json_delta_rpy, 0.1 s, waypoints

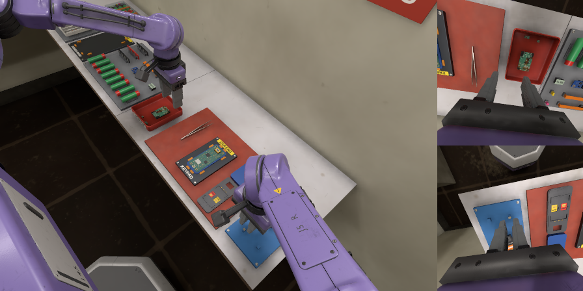R 439 -188 830, 0 0 -100, 9 100 0, 15. L 548 224 864, 0 0 -100, 9 100 0, 50. Base. Camera 215 -264 1406, 46 39 -80, 71 -70 6

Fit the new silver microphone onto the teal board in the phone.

{"right": {"position": {"x": 0.3, "y": 0.6, "z": -19.7}, "rotation": {"roll": 0.1, "pitch": 0.0, "yaw": 0.5}}, "left": {"position": {"x": -0.3, "y": 0.2, "z": -0.6}, "rotation": {"roll": -0.3, "pitch": -0.1, "yaw": 0.5}}, "base": {"forward": 0.3, "left": 0.0, "turn_left": 0.1}}
